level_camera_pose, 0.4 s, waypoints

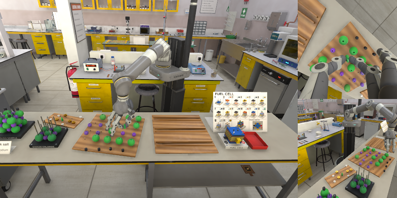R -127 617 772, 0 100 0, -80 0 -60, 7, tips 0 -16 176, 30 95 176, 0 14 178, -30 96 176. Base. Camera 775, 2 49 87, 100 -3 0
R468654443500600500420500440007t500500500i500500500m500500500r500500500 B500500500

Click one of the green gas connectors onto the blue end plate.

R469654443500600500420500439000t500510496m500485494 B500500642
